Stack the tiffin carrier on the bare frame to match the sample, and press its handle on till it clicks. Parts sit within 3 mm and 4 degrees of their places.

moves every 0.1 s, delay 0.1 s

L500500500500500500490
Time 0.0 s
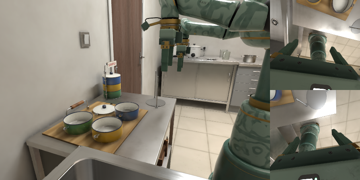C518 R563543470500600499533501594110e633489451 L529526393499600500533500595110e589486354

L498496494500502500500
L495491485500506500487
L492486475500511500500
L489481467500515500490
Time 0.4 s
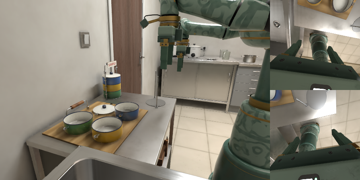C518 R562543470500600499533501594110e633489452 L527524388499600500539500592089e589486353

L488477463500516500500
L487477462500516500500
L490483472500512499500e491498494
L496493488499506499500e487499478
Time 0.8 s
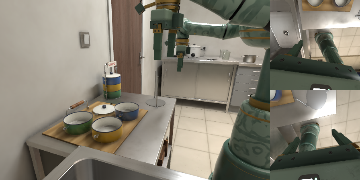C518 R562543470500600499533501594110e633489452 L523515374499600501558500582079e587486351

Le485498465
L500500499e482495460
Le479491458
Le478487459
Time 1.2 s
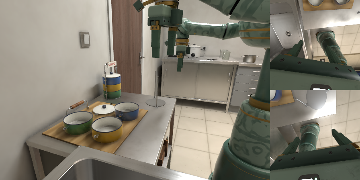C518 R562543470500600499533501594110e633489452 L521513371499600499562501578079e580485338

Le477483462
Le477480465
Le477478468
Le477476472
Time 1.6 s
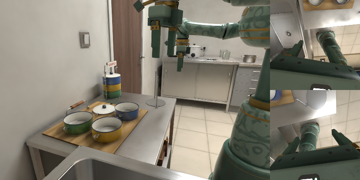C518 R562543470500600499533501594110e633489452 L521513371499600499562501578079e570478321

Le477474475
L497494491501503500489e482475475
L492485475501510500500
L488478464501515500490
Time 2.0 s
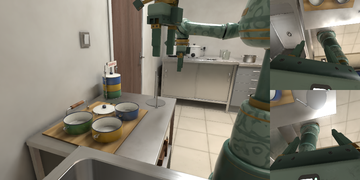C518 R562543470500600499533501594110e633489452 L521512369499600499564501577068e561467310

L487477461501517499500
L487477461500517499490
L487477462500517500500
L487477462500517500489e505482478
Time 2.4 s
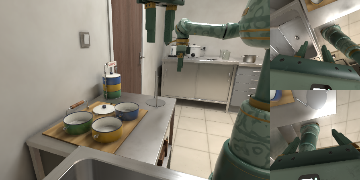C518 R562543470500600499533501594110e633489451 L515501350500600500583500556048e561458297

L487477461500517500500e505483481
L487477462500517500490e504482483
L488478463499516500500e503483485
L490482469499513500489
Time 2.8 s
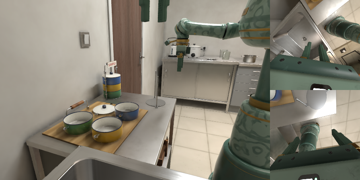C518 R562543470500600499533501594110e633489452 L509491333500600501595500532027e563449287

L492487478500509500500
L495492487500506500500
L499496495
L500499499
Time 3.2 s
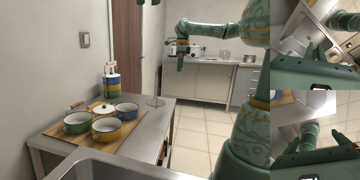C518 R562543470500600499533501594110e633489452 L506486325500600500598500520016e564445283

hold
hold
Re501500504
Re504501512
Re505501518
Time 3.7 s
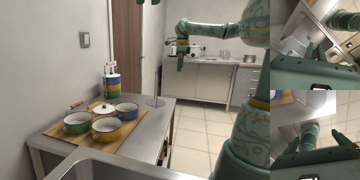C518 R562543470500600499533501594110e633489452 L506486324500600500598500520016e564444283

hold
hold
hold
hold
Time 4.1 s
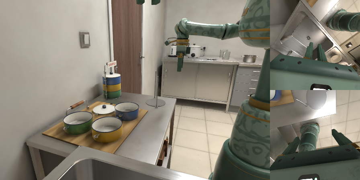C518 R562543470500600500533501594110e634489457 L506486325500600500598500520016e564445283

B501500496
B503500486
B506499474
R500500501 B510499461
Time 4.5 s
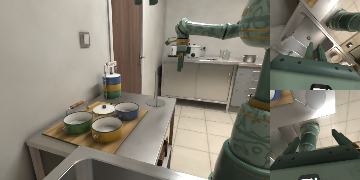C518 R564543471499600500535501594110e635489457 L504486327500600500598500518016e561445285

B512499450
B514498441
B516498433
B517498430
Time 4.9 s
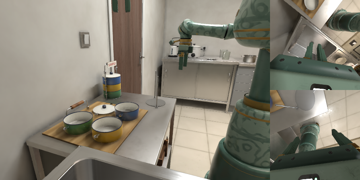C518 R571543483500600500549501587110e639489458 L491486349500600500600500503016e541445299

B518498428
B517498428
B516498431
B516498437
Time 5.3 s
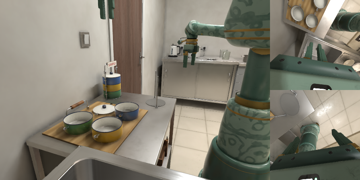C518 R585543499499600500567501575110e646489459 L477486386500600500598500481016e516445325

B514498445
B511498455
B508499466
B505500480
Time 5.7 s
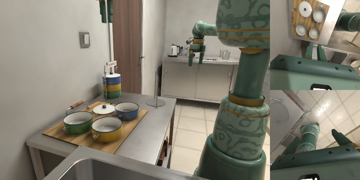C518 R598543508499600500579501562110e652489459 L473486416500600500594500465016e500445350

B502500492
hold
hold
hold
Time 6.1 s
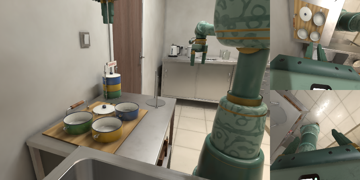C518 R602543510499600500581501559110e653489458 L473486422500600500592500461016e497445355

hold
hold
R500502500 L500502500
R500505499e500506500 L500506499e497497497
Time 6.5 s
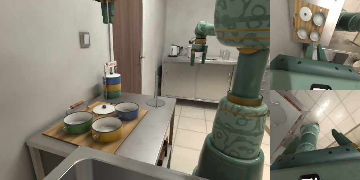C518 R602543510499600500581501559110e653489458 L473486422500600500592500461016e497445355

R501509500e500512499 L501509499e495497496
R501513500e500515499 L500512500e496503497
R500517500e500517500 L500516500e497508498
R500520500e500519500 L500520500e498511498
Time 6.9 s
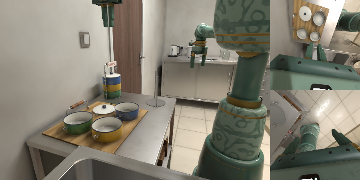C518 R602547510499600500581501559110e653493458 L473490422500600500592500461016e496445354

R500523500e501520501 L500523500e498514498
R500524500e501520501 L500524499e499516498
R501523500e501520501 L501522500e499517499
R500520500e501520500 L501520500e499516499
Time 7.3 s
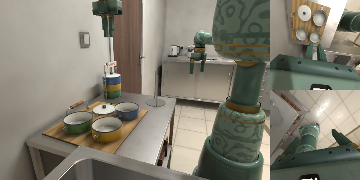C518 R601557510499600500581501559110e653502459 L473501421500600500592500461016e495451353

R500519499e500520500 L500518500e499515499
R500519499e500520500 L500519500e499517500
R501518500e500520500 L500518500e499517500
R501519500e500520500 L500519500e499517499
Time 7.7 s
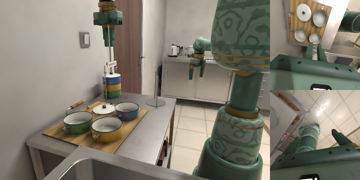C518 R601566510499600500581501559110e654511459 L473510422500600500592500461016e495459353

R500519500e499520500 L500519500e499517499
R500520500e499520500 L501520500e499517499
R500520500e500520500 L501520500e499517499
R500519500e500520500 L500519499e499517500
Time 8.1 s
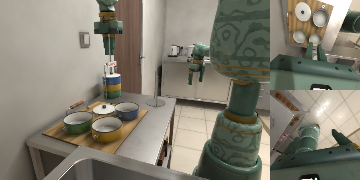C518 R602575510499600500581501559110e653520459 L473518422500600500592500461016e494466352

R500520500e500520500 L500520499e499518500
R500520500e500520500 L500519500e499518500
R501519499e500521500 L500519500e499517500
R501520500e500520500 L500520500e499517500
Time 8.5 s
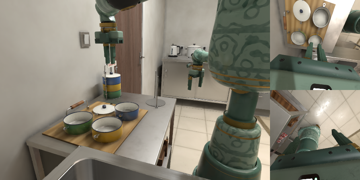C518 R601583510499600500581501559110e653529459 L473527422500600500592500461016e494474352

R500520500e500520500 L501520500e499518500
R500518500e499520500 L501518500e499517500
R500519500e500520500 L500519500e499517500
R500520500e500520500 L500519500e499517500
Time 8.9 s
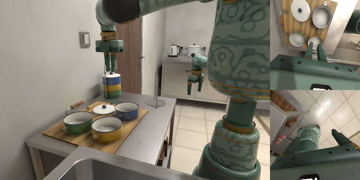C518 R602592510499600500581501559110e653538459 L473535422500600500592500461016e493482352

R500519500e500520500 L500519500e499517500
R500519499e500520500 L500520500e499517500
R501520499e500520500 L500520500e499517500
R501519500e500520500 L501518500e499517500
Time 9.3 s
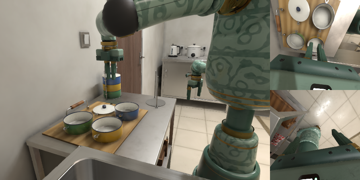C518 R601602510499600500581501559110e653547459 L473545422500600500592500461016e493490352

R500518500e499520500 L501517499e498517500
R500518500e499521500 L500518499e498517500
R500520500e500521500 L500521500e498517500
R500520500e500521500 L500521500e498517500
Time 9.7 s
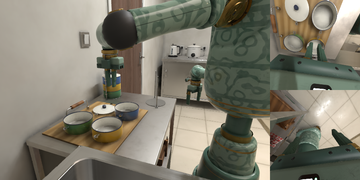C518 R602611510499600500581501559110e653556459 L473554422500600500592500461016e492497352

R500520500e499521500 L500519500e498517500
R501518499e499521499 L501517500e498516500
R501514500e499520499 L500514500e498514499
R500511500e498517499 L500510499e498511500
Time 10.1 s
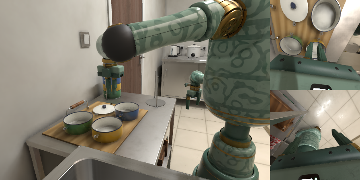C518 R602619510499600500581501559110e653565458 L473563422500600500592500461016e491505352

R500507500e499510500 L501507500
R500503500e500504500
hold
hold
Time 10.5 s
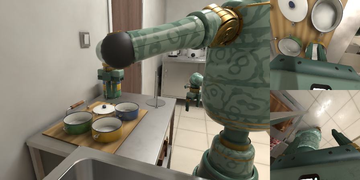C518 R602622510499600500581501559110e653570458 L473566422500600500592500461016e491508352

hold
L490498492
L478496484
L469503478
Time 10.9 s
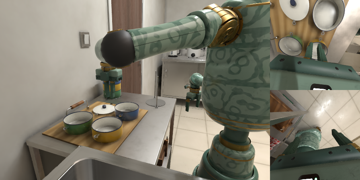C518 R602623510499600500581501559110e653570458 L471565420500600500592500461016e491507351

L463513474
L463523474
L468529477
L478528484500501501500
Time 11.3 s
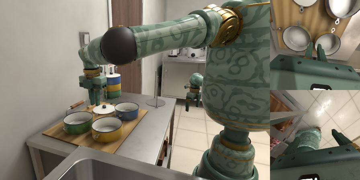C518 R602623510499600500581501559110e653570458 L454572408501600500592499461016e492505348

L488524491
L495515496
L499506499
hold
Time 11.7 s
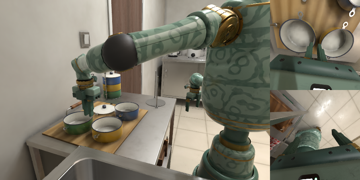C518 R602623510499600500581501559110e653570458 L449581405500600500592500460016e492509349

L501501500
hold
L500500500
hold
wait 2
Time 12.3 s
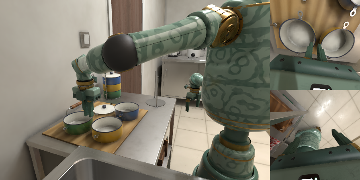C518 R602623510499600500581501559110e653570458 L449581405500600500592500460016e492509349

hold
hold
L501499501
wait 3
L500508500
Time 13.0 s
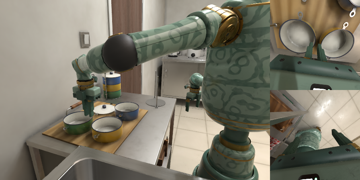C518 R602623510499600500581501559110e653570458 L449581405500600500592500460016e492510349

L500516500
L500518500
L501516500
L501513500
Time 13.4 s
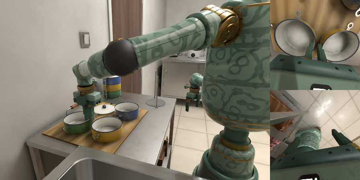C518 R602623510499600500581501559110e653570458 L449587405500600500592500460016e492513350

L501510500
L500505500
hold
hold
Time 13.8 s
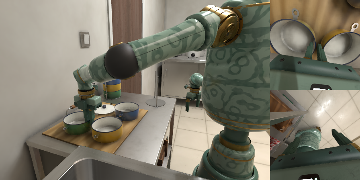C518 R602623510499600500581501559110e653570458 L449591405500600500592500460016e493515351

L500500500500499500484
hold
hold
L501499500
hold
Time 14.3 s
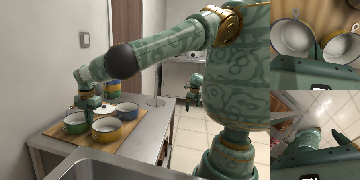C518 R602623510499600500581501559110e653570458 L449591405500600500592500461003e493515352

hold
L501487500
L502473503
L507462510
L514457518
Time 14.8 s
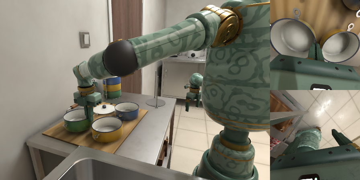C518 R601623510499600500581501559110e653570458 L449586406500600500592500461003e492512350

L521461526
L526468531500499500500
L529473536500498500500
L531477538500497500500
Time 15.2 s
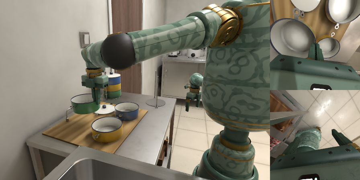C518 R602623510499600500581501559110e653570458 L458569416500600500592500462003e491509352

L533481538500496500500
L534484538500496500500
L535485538501496500500
L536486538501495500500
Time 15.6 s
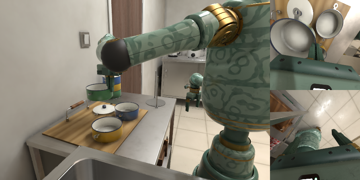C518 R602623510499600500581501559110e653570458 L472561433500600499595500468003e488513363

L536486535500494500500
L538484534500494499500
L539482532500495500500
L540482530501495500500
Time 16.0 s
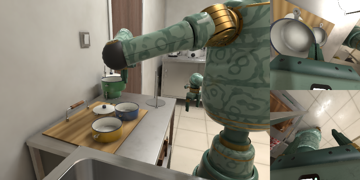C518 R601623510499600500581501559110e653570458 L488555449500600499597500476003e486513378

L541482528501494500500
L542481526500494500500
L543481525500495500500e504488537
L543482525501495500500e507488538
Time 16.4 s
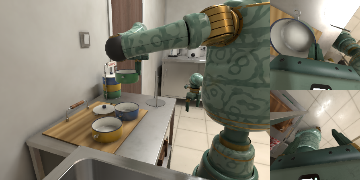C518 R602623510499600500581501559110e653570458 L504548460500600499599500484003e486508395

L543484526501495500500e510487540
L543486526500496500500e513486541
L543488528500496500500e517487542
L542490529500496500500e521489541
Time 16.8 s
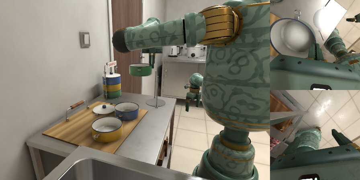C518 R602623510499600500581501559110e653570458 L525540473500600499600500492003e490502413

L541494529e524493539
L539498528e526497536
L531502523
L521504516
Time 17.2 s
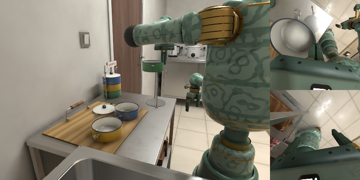C518 R602623510499600500581501559110e653570458 L543538486500600498600500496003e501499431

L512503509
L504502504
L501501501501500500500
hold
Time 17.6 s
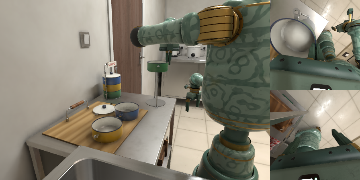C518 R602623510499600500581501559110e653570458 L550539491500600499600500496003e506499436

hold
hold
L500499499500500501500
hold
hold
